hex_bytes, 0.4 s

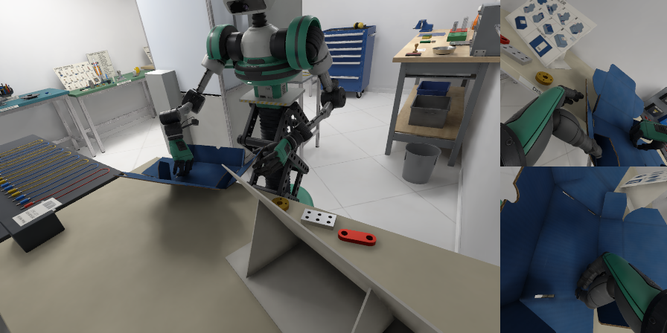R -325 519 876, -33 94 5, 63 26 -73, 2, tips 14 30 124, 20 45 121, 5 49 124, -12 50 120, -28 48 109. L -30 458 816, -96 28 -1, -1 -1 100, 96, tips 15 12 123, 21 -104 125, 4 -106 125, -13 -107 122, -28 -103 103. Base. Camera 1333, -6 51 86, 99 11 0

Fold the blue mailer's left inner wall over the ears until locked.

8157FA8368328568F0F498008008008008008008008008008008008008008008008166BE8566E981285A018800800800800800800800800800800800800800800800800800800
